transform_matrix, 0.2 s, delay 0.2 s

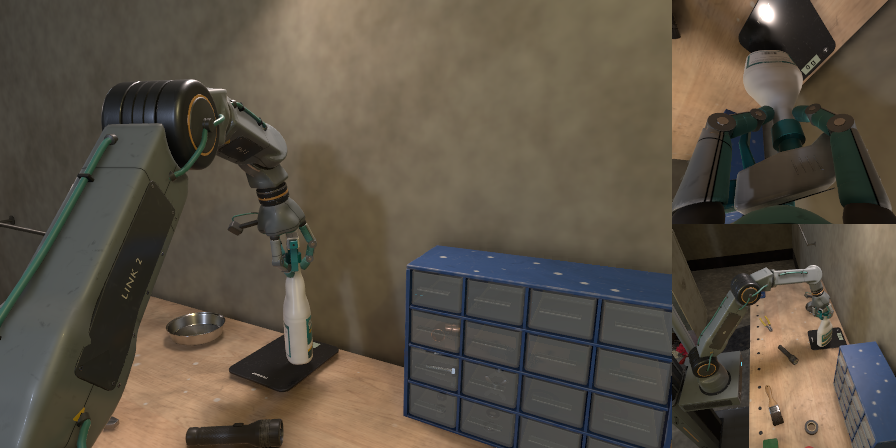R 676 198 1141, 30 -5 -95, 94 20 28, 23, tips 0 -21 146, 17 9 146, -15 9 146. Camera -32 -344 1411, 83 52 -20, 53 -85 -1
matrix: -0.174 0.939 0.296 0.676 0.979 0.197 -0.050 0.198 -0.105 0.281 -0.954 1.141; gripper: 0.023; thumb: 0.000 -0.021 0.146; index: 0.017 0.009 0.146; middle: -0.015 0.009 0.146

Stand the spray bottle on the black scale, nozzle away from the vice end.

matrix: -0.514 0.809 0.285 0.666 0.853 0.518 0.067 0.239 -0.094 0.277 -0.956 1.133; gripper: 0.008; thumb: 0.000 0.002 0.134; index: -0.012 -0.007 0.126; middle: 0.011 -0.006 0.127
